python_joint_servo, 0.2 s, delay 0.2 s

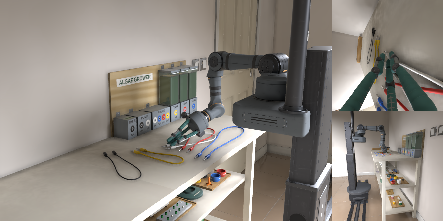R joints 72 -59 83 103 -53 -78 -135, 515 29 880, 38 82 -43, 70 -56 -44, 17. Torso joints 866. Base. Camera -346 1315 1414, 55 -80 -24, -82 -57 -1
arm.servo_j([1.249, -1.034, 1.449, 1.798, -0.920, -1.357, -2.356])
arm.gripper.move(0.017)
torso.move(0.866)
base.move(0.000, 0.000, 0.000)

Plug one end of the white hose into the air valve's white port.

arm.servo_j([1.258, -1.045, 1.410, 1.837, -0.912, -1.355, -2.357])
arm.gripper.move(0.000)
